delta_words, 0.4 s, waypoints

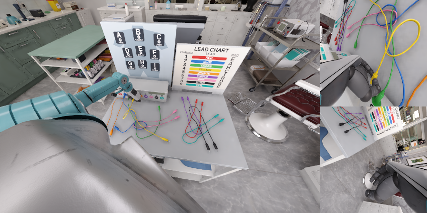R 504 423 -35, 42 91 -6, 14 0 99, 24, tips 15 27 124, 21 66 125, 4 66 125. L -195 567 543, -33 85 41, -89 -42 17, 2, tips 18 -34 106, 18 -58 108, 7 -45 62. Base. Head 43 50. Camera 602, 0 77 64, 100 0 0

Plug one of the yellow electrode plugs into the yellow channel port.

R right 0t500500500i500500500m500501500 L right 1 down 1 tipaway 0 close 2t500492496i502510494m500500499 B500500500
